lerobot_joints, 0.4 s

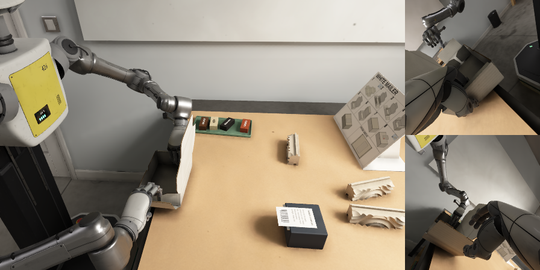R joints 7 52 -9 111 126 -57 -72, 506 -221 137, 17 68 -71, 11 70 70, 49, tips 13 18 134, 25 83 135, 7 83 136, -11 84 131. L joints 34 46 -47 112 78 -64 -49, 533 125 26, 13 -4 -99, 19 98 -2, 3, tips 17 -42 132, 22 -61 133, 6 -60 134, -11 -58 131. Torso joints 727. Base. Camera 737 -812 805, -9 82 -56, 100 9 -2
{"right_j1.pos": 7.4, "right_j2.pos": 52.4, "right_j3.pos": -8.7, "right_j4.pos": 111.1, "right_j5.pos": 126.0, "right_j6.pos": -57.1, "right_j7.pos": -71.9, "right_grip.pos": 47, "right_thumb_x.pos": 13.2, "right_thumb_y.pos": 17.8, "right_thumb_z.pos": 133.8, "right_index_x.pos": 24.8, "right_index_y.pos": 83.2, "right_index_z.pos": 135.5, "right_middle_x.pos": 6.6, "right_middle_y.pos": 82.9, "right_middle_z.pos": 135.6, "right_ring_x.pos": -11.2, "right_ring_y.pos": 83.6, "right_ring_z.pos": 131.1, "left_j1.pos": 33.9, "left_j2.pos": 45.8, "left_j3.pos": -46.7, "left_j4.pos": 112.4, "left_j5.pos": 78.3, "left_j6.pos": -64.4, "left_j7.pos": -49.0, "left_grip.pos": 3, "left_thumb_x.pos": 17.2, "left_thumb_y.pos": -41.6, "left_thumb_z.pos": 132.3, "left_index_x.pos": 22.4, "left_index_y.pos": -61.4, "left_index_z.pos": 133.5, "left_middle_x.pos": 6.2, "left_middle_y.pos": -59.9, "left_middle_z.pos": 134.3, "left_ring_x.pos": -11.1, "left_ring_y.pos": -58.1, "left_ring_z.pos": 131.0, "t1.pos": 727.3, "forward.pos": 0.0, "left.pos": 0.0, "turn_left.pos": 0.0}

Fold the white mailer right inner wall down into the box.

{"right_j1.pos": 7.2, "right_j2.pos": 50.4, "right_j3.pos": -7.2, "right_j4.pos": 106.7, "right_j5.pos": 127.9, "right_j6.pos": -62.4, "right_j7.pos": -78.2, "right_grip.pos": 47, "right_thumb_x.pos": 13.6, "right_thumb_y.pos": 17.5, "right_thumb_z.pos": 133.9, "right_index_x.pos": 24.7, "right_index_y.pos": 83.4, "right_index_z.pos": 135.5, "right_middle_x.pos": 6.6, "right_middle_y.pos": 83.0, "right_middle_z.pos": 135.6, "right_ring_x.pos": -11.2, "right_ring_y.pos": 83.7, "right_ring_z.pos": 131.1, "left_j1.pos": 33.5, "left_j2.pos": 45.5, "left_j3.pos": -47.1, "left_j4.pos": 111.6, "left_j5.pos": 78.2, "left_j6.pos": -64.2, "left_j7.pos": -49.5, "left_grip.pos": 0, "left_thumb_x.pos": 21.1, "left_thumb_y.pos": -75.4, "left_thumb_z.pos": 114.7, "left_index_x.pos": 21.6, "left_index_y.pos": -43.7, "left_index_z.pos": 126.3, "left_middle_x.pos": 6.1, "left_middle_y.pos": -51.3, "left_middle_z.pos": 130.3, "left_ring_x.pos": -11.0, "left_ring_y.pos": -54.0, "left_ring_z.pos": 129.3, "t1.pos": 726.6, "forward.pos": 0.0, "left.pos": 0.0, "turn_left.pos": 0.0}
